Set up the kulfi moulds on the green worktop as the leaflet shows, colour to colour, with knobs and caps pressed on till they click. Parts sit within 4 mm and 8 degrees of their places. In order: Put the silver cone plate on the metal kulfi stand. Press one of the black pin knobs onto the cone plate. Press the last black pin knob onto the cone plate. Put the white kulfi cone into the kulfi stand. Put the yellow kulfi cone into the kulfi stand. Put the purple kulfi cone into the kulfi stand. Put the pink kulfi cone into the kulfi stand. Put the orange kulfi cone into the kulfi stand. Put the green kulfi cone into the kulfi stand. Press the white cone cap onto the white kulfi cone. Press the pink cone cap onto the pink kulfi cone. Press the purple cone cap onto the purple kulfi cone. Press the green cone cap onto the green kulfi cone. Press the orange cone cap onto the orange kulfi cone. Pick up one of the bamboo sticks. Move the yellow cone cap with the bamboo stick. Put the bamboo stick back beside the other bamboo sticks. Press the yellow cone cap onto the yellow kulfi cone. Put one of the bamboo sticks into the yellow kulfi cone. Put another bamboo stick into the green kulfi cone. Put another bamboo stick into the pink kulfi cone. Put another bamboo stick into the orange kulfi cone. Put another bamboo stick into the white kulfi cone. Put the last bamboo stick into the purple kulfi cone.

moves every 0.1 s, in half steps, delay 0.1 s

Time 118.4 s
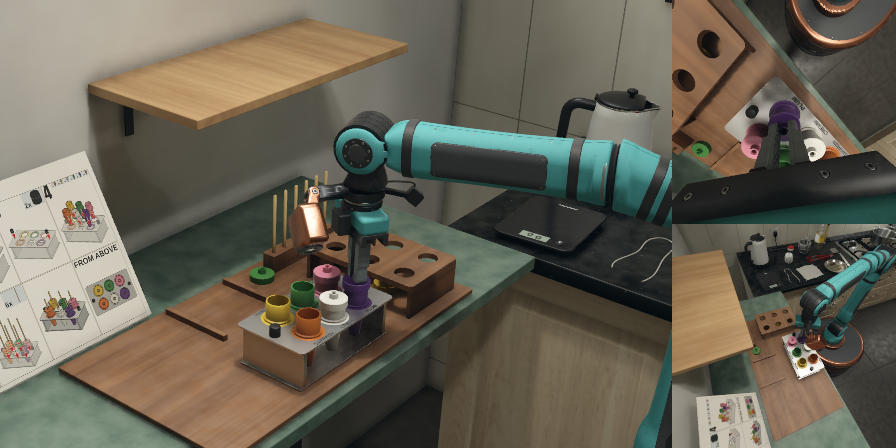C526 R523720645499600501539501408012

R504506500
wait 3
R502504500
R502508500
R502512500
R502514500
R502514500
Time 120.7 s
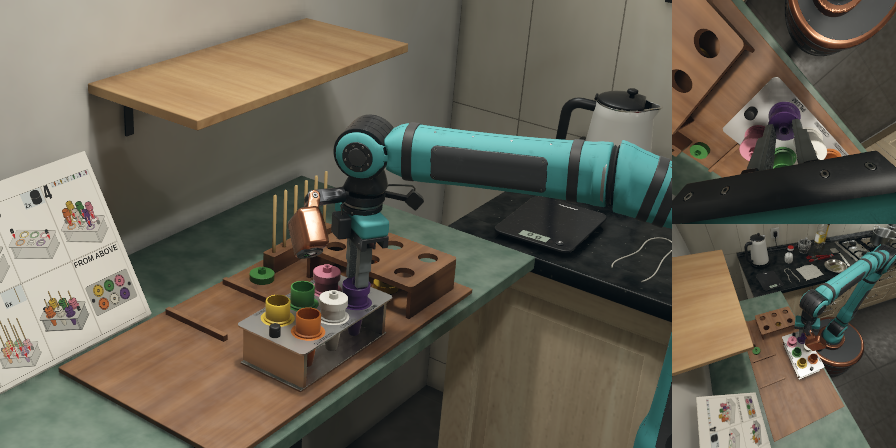C526 R524722645499600501539501408024

hold
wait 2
R502482500
R504466500
R502450502500502500500
R503446506500504500500
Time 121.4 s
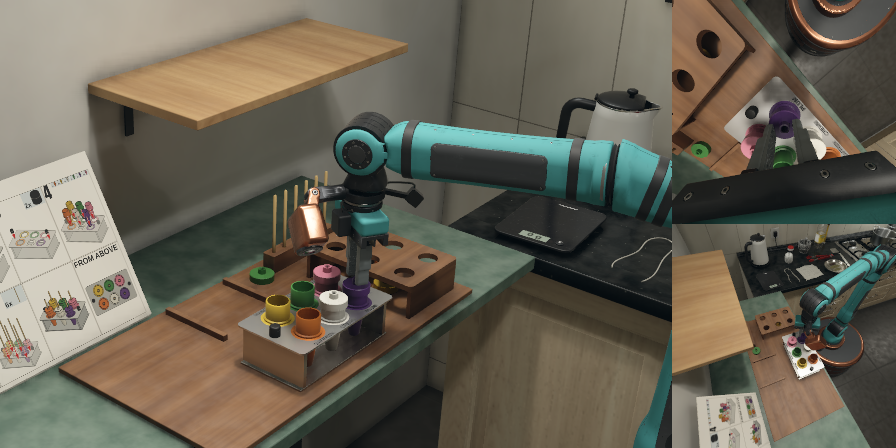C526 R524718645499600501539501408024

R496456517500510502500
R489470529502516504500
R477480541505526505500
R466484550505532505500
R458488553505534505500
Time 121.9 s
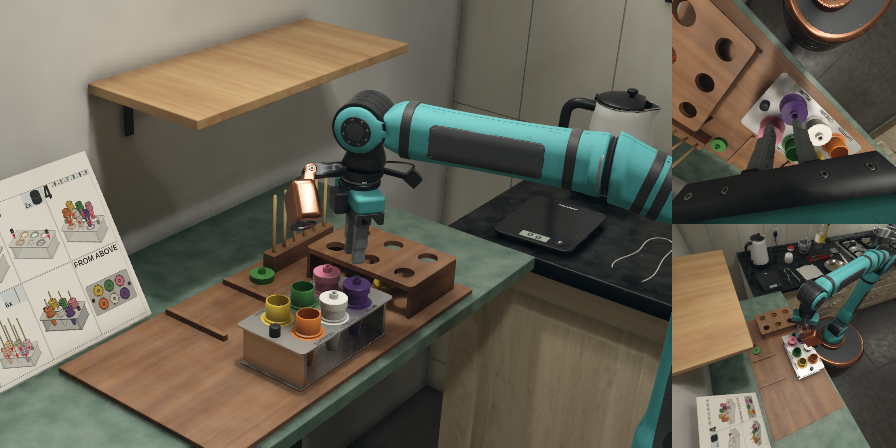C526 R520712651497600502527503404024

R454494556505536507500
R449510561505544509500
R442524567507552511500
R447534561505548511500
R456536552505540509500
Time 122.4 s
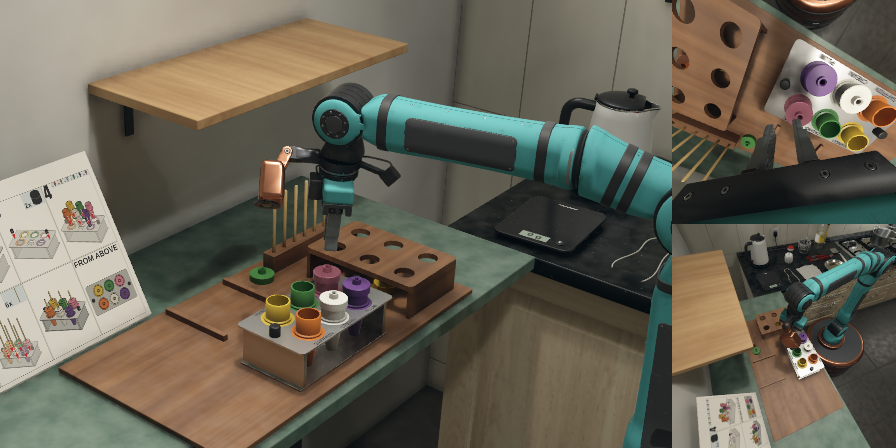C526 R509714663493600507497507400024

R461540547505538509500
R456548554505544511500
R439562576504558516500
R423572594504568520500
R412576609503576524500
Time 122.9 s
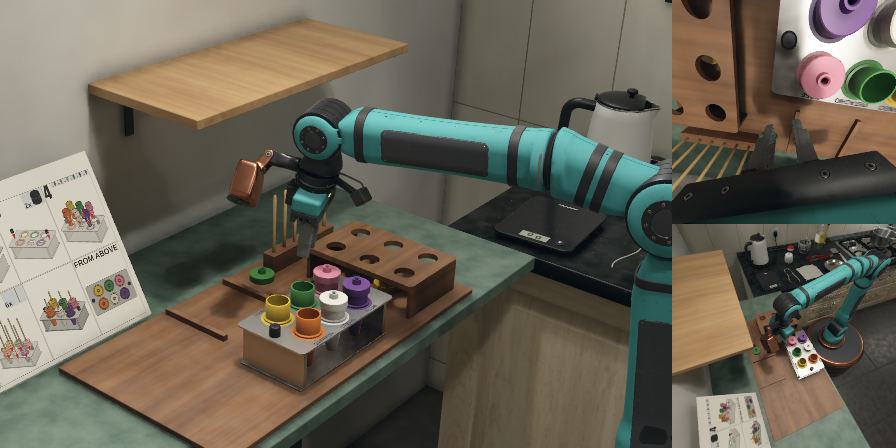C526 R499725675488599512464507407024

R413572611503576524500
R425558596503566522500
R443544575502550518500
R465524546502532514500
hold
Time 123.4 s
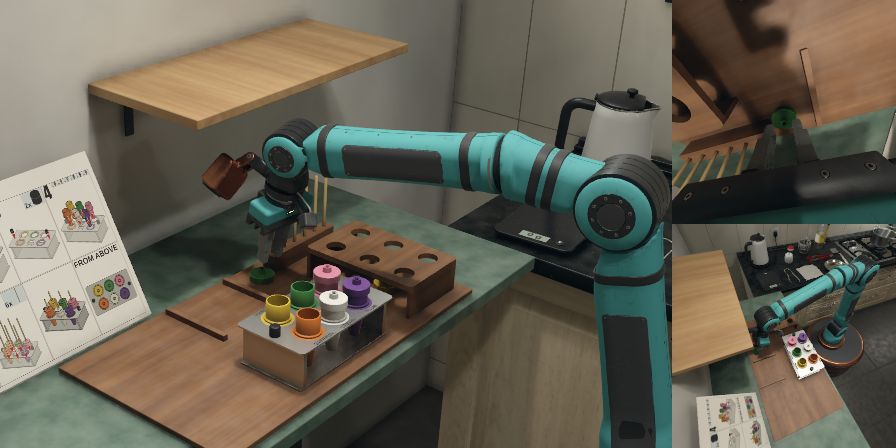C526 R484737693482597519428501430024

R497500508
hold
hold
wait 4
R498516502
R495532507
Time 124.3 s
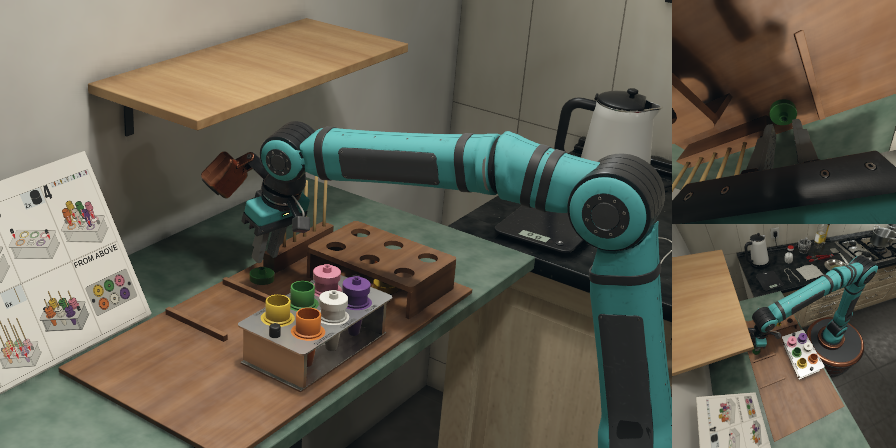C526 R483737694481596520427500432024

R493544509500500498500
R495540509
hold
R500510502
hold
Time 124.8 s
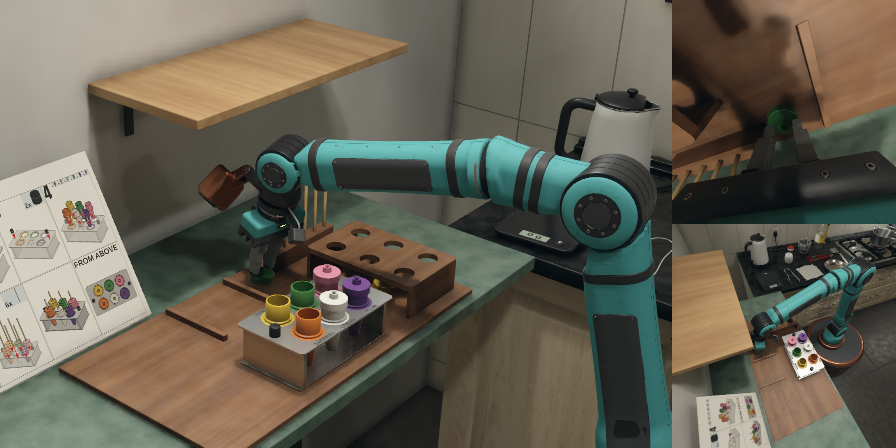C526 R482744695482596520427500432024

R502498500500500500482
hold
hold
hold
hold
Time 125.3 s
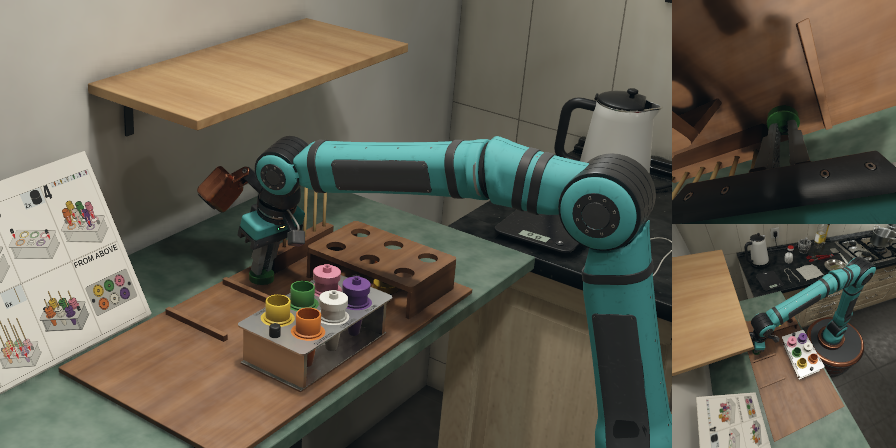C526 R482745695482596520427500432012

hold
R504484500
R504468500
R505448493
R508432483
R521424453
R533420422
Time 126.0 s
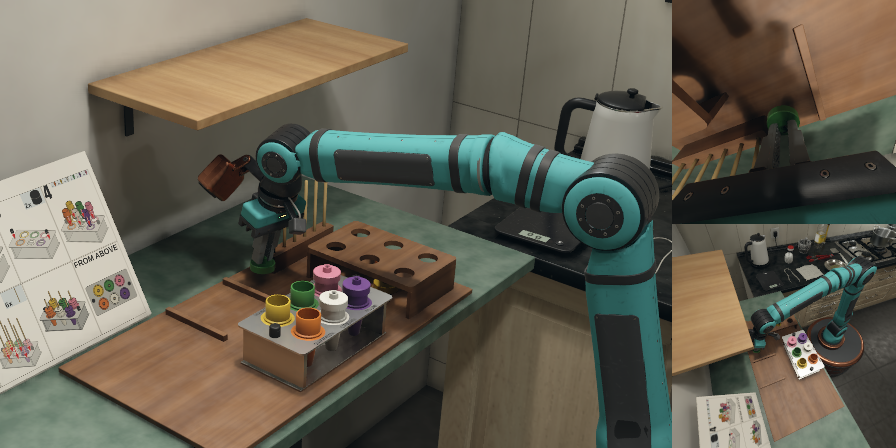C526 R483736693482596520427500432012

R545422390
R549426373
R546436380
R540444396
R529454422
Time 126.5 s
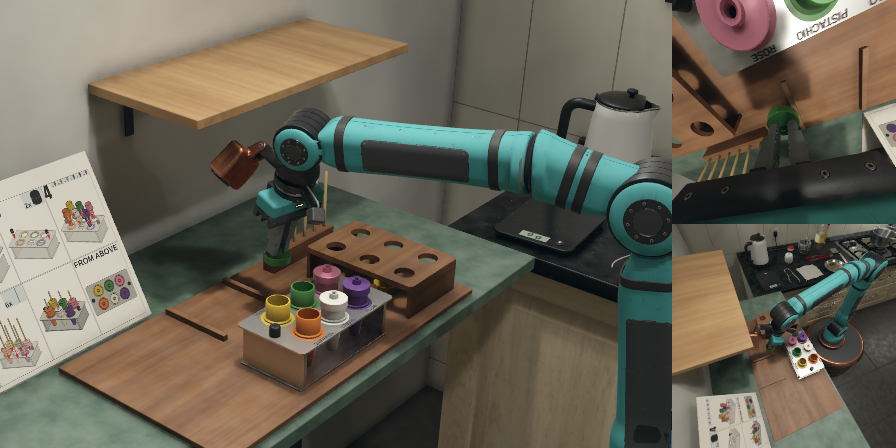C526 R491722671482596521427501432012

R521460443
R517462454
R515458454500500502500
R515462456
R515472456
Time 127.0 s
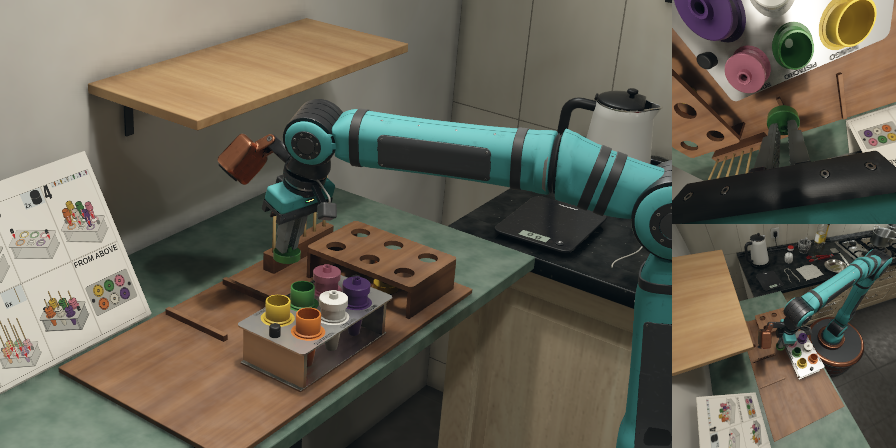C526 R494715662482596520427500432012

R519486441
R527496422
R530502414
R529506420
R520504445
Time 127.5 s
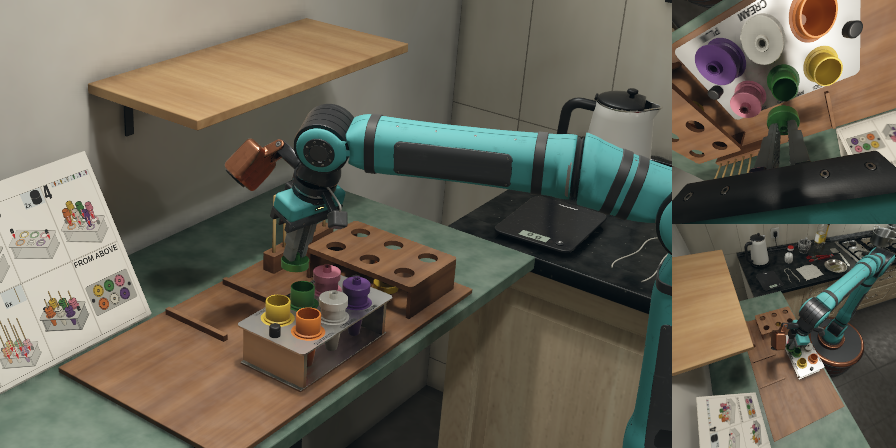C526 R498714649481596521427500432012

hold
hold
R504498498
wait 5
R506502497
R507506493
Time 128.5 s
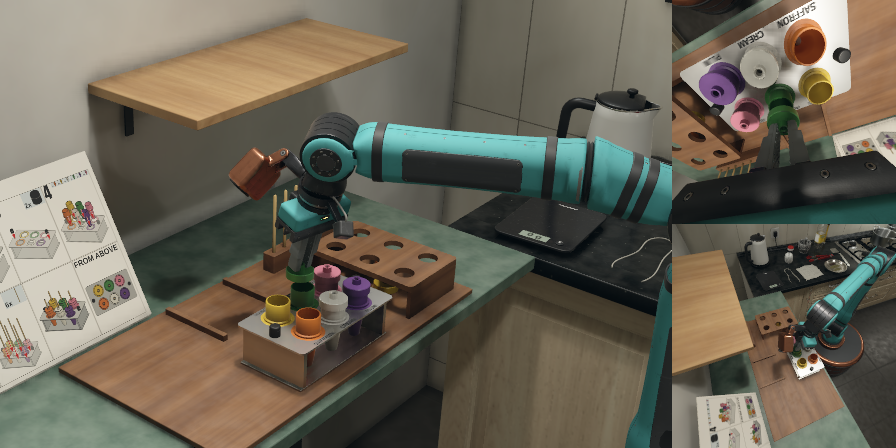C526 R500714644481596520427500432012

R511512491500500498500
R511514491
R509516493
R506516497
R504514500
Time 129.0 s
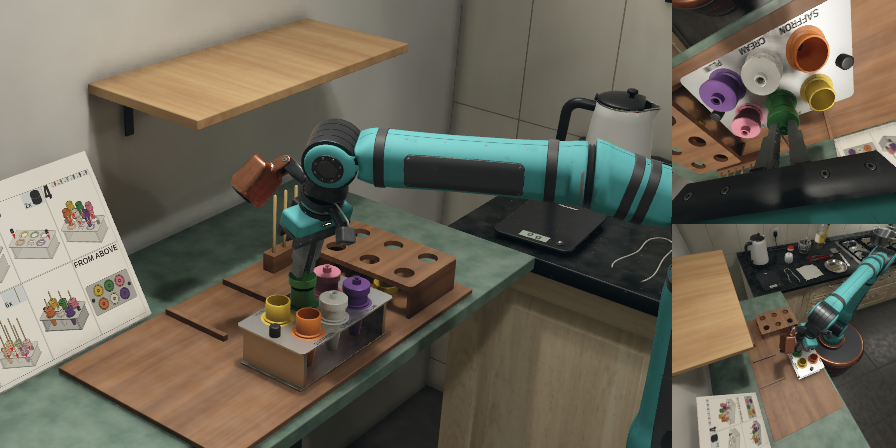C526 R501717642482596520427501432012

R502512500
R502512500
R502510500
hold
R504502500
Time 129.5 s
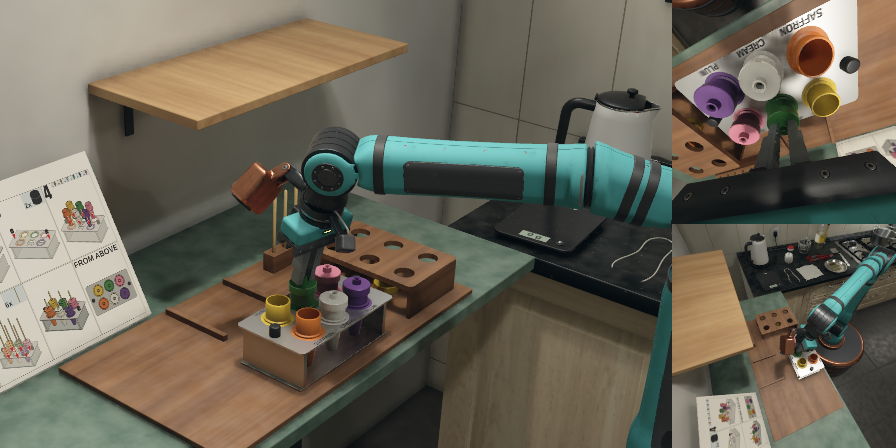C526 R501720642482596520427501432012

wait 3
R502502500
R502508500
R502512500
R500514500
hold
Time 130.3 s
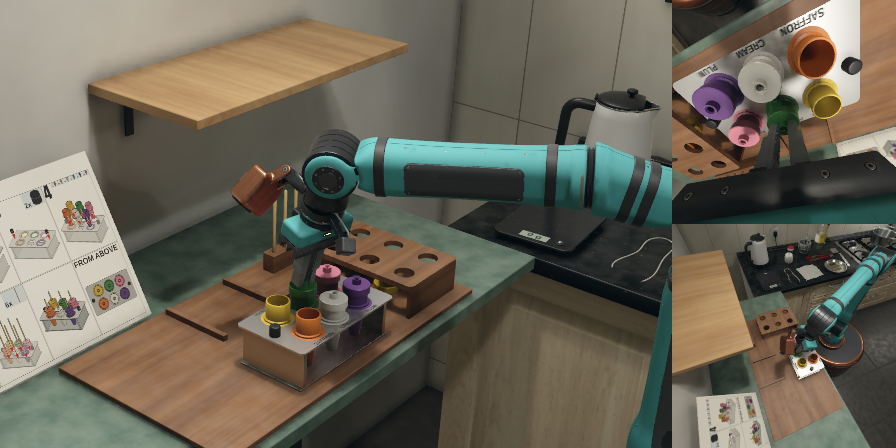C526 R501721642482596521427501432012

R502510500
R502500500
R502492500
R504488500
hold
hold
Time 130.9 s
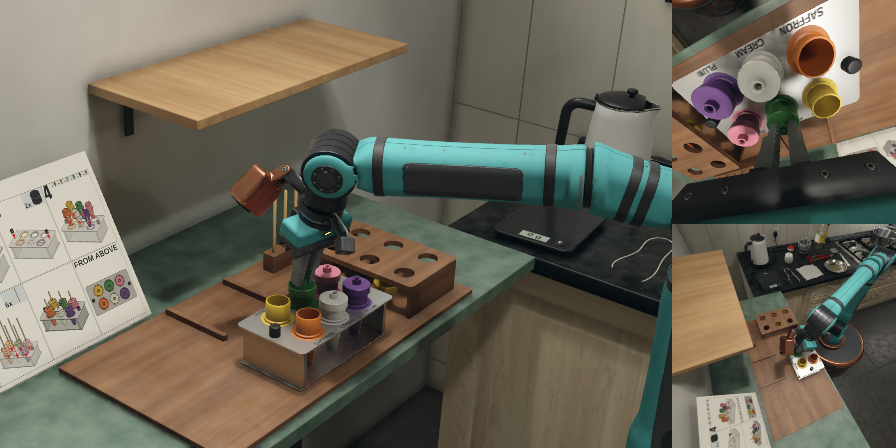C526 R501720642482596520427501432012

hold
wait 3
R502502500
R502506500502500500510
hold
R502504498
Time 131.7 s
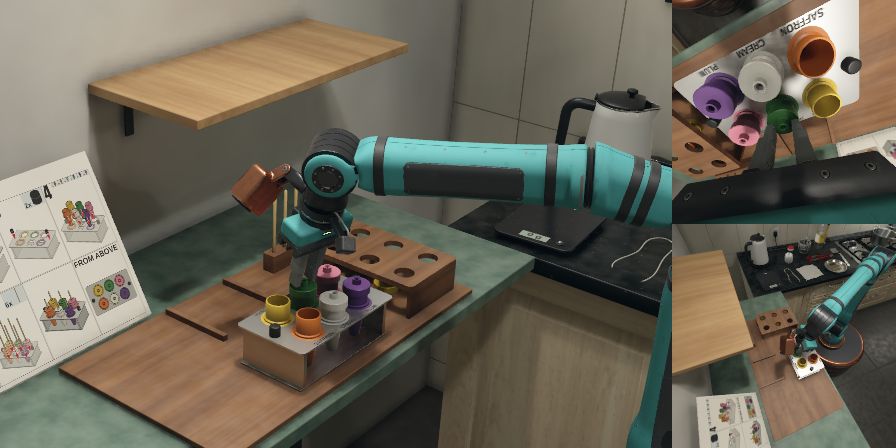C526 R501721642482596521427501432022

hold
hold
hold
R504482498
R508466497
R512446501498498500500
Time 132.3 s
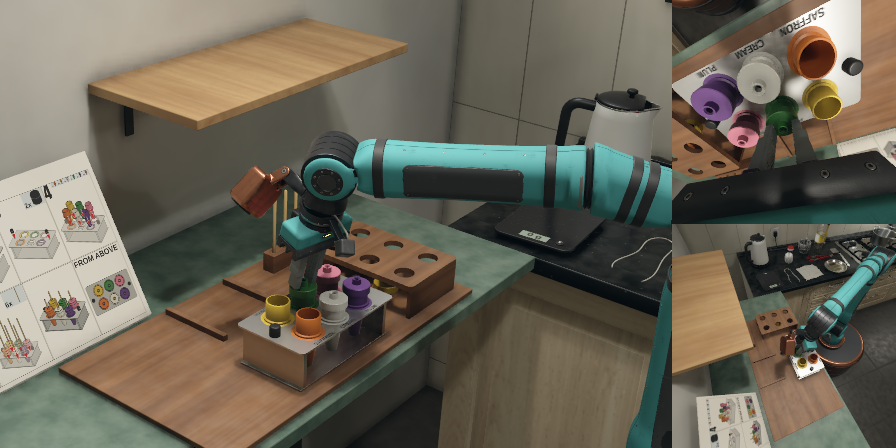C526 R501720642482596521427502432022

R520438512498494500503
R539444544496482498500
R560460579496470497503
R578480611494458497500
R588494628494452497503
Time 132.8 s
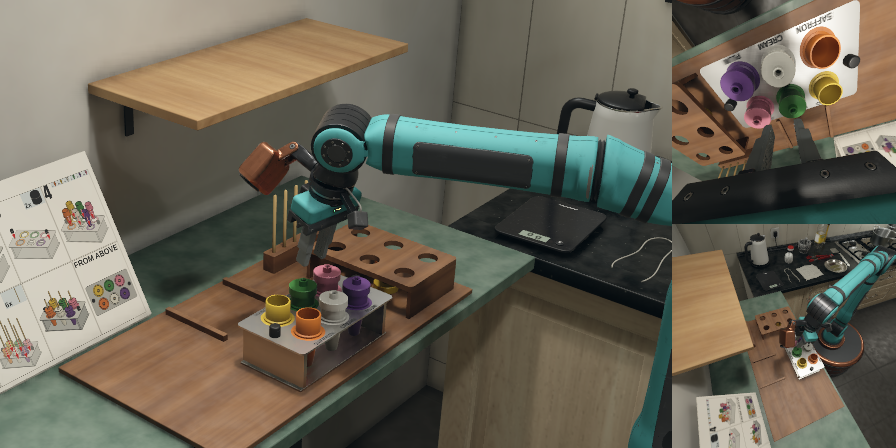C526 R507711649482597517434501425028

R591504636492448499500
R591510638492444499504
R587518641492440501500
R585522641492434503505
R581526641493428505500
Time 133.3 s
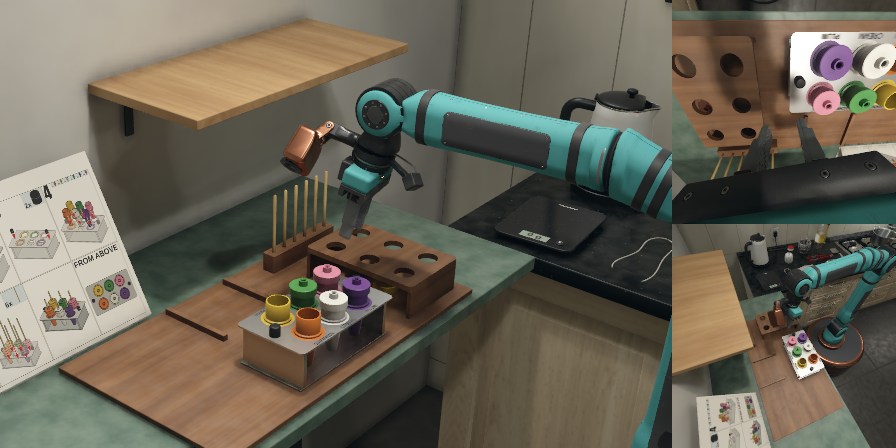C526 R524712676478598504466496406040

R579528642493422509505
R577532642493418511500
R577536642492416515506
R577540640492414519500
R577542636493414523505
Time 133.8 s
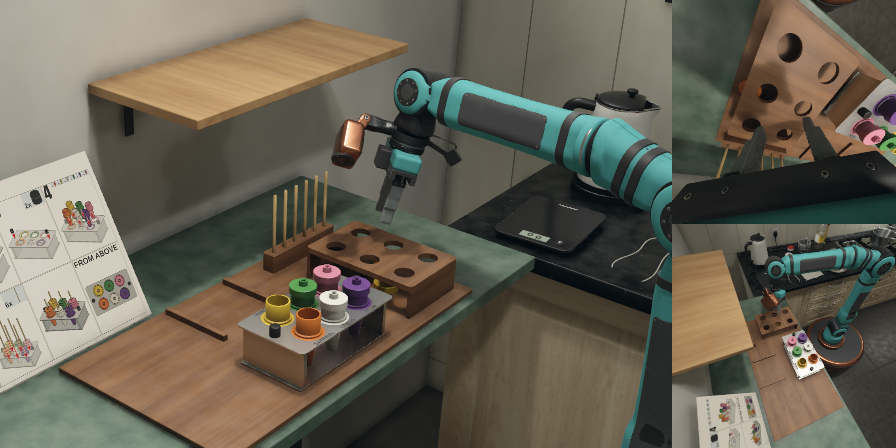C526 R538719704474595485519490402051

R569546623493414527500
R556552600496414531503
R521558542496424531500
R486564482497436527500
R467562446498458518500
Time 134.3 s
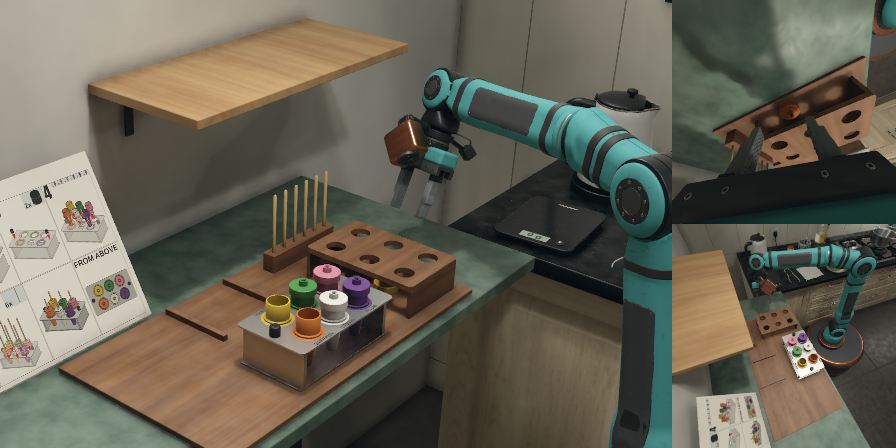C526 R549729724470589465570496429059

R465558444
R478540464
R488522483
hold
hold
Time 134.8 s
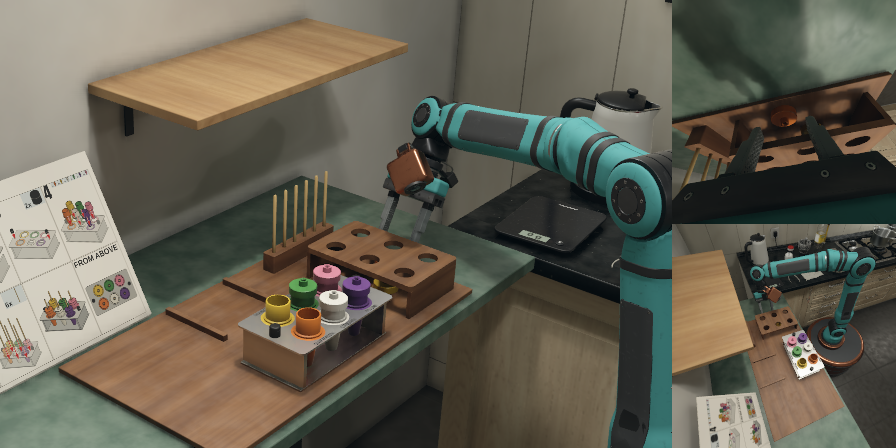C526 R544738716470587460580500440059

hold
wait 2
R495520491
R488540481
R483552476
R483546476
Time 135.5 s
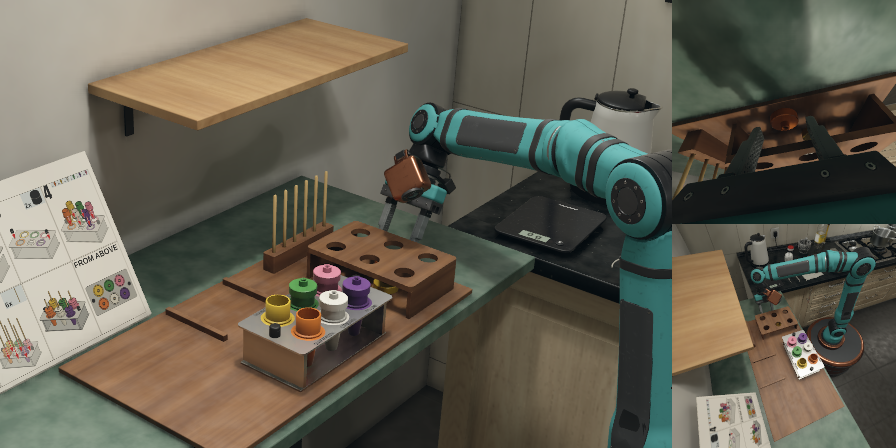C526 R542743715470587460580500439059

R490530483
hold
hold
R500498498
R500498498500498500475
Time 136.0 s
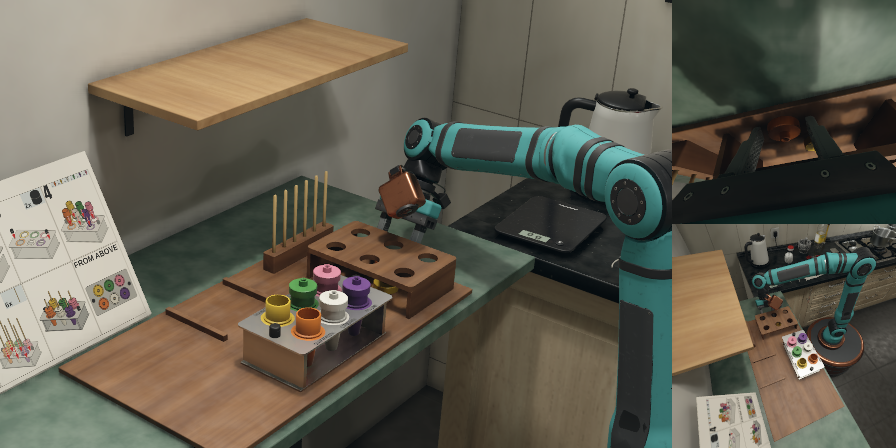C526 R541747713470587460580500439059

hold
hold
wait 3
R509496509
R519496520
R526494531
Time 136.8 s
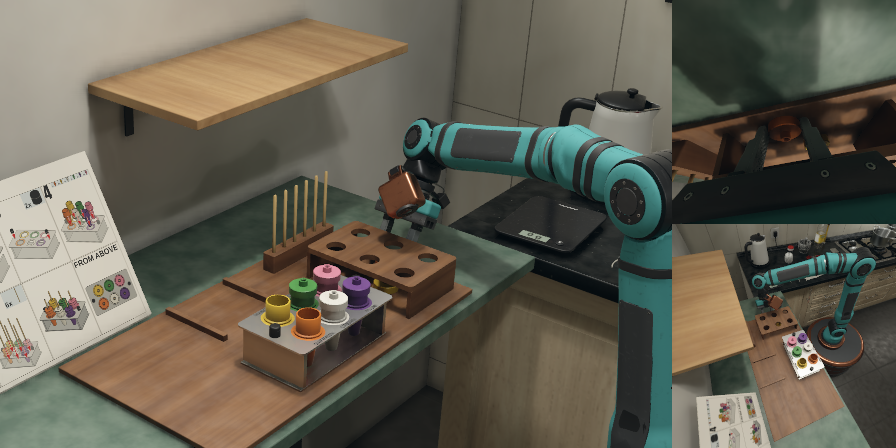C526 R541747713470587460580500440044

R528494535
R528494533
R528492531
R521482522
R514466512
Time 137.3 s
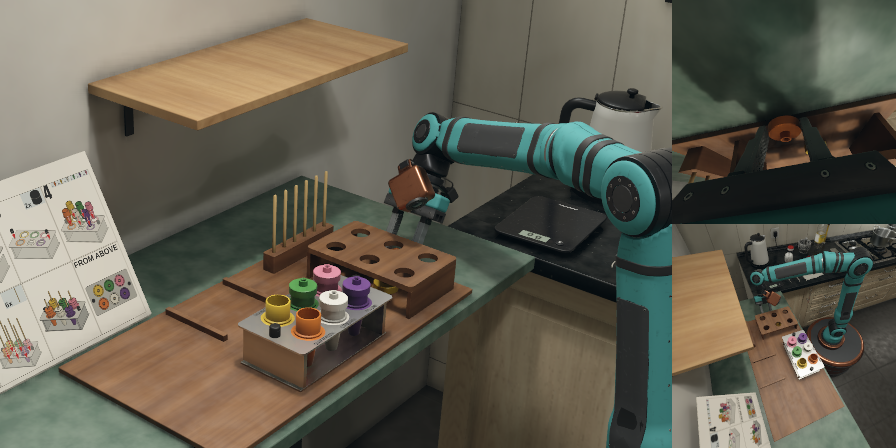C526 R546746720470586460580500440044

R519440504502502500500
R532416498
R548394482500506500500
R556382459500506500500
R531394420500508500500
